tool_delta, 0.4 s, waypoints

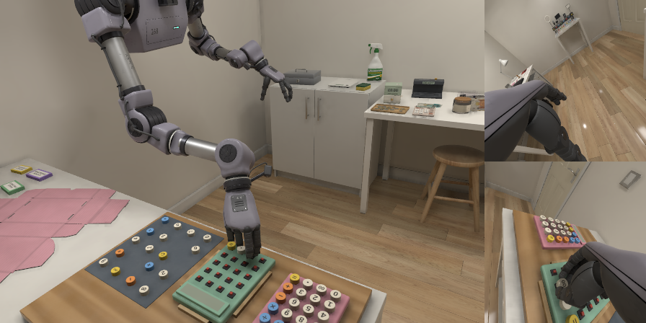R -18 524 647, 0 100 0, 13 0 -99, 13, tips 15 32 124, 22 60 125, 5 60 125, -12 43 57, -28 40 51. L 112 386 1453, 0 100 0, -92 0 40, 96, tips 15 12 123, 26 -105 124, 5 -106 125, -16 -106 122, -40 -102 103. Base. Camera 588, -3 42 91, 100 8 0

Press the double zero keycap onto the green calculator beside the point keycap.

R498500512500500500487t503530487i499484494m500485493r500500500l500500500 L500500500 B500500500
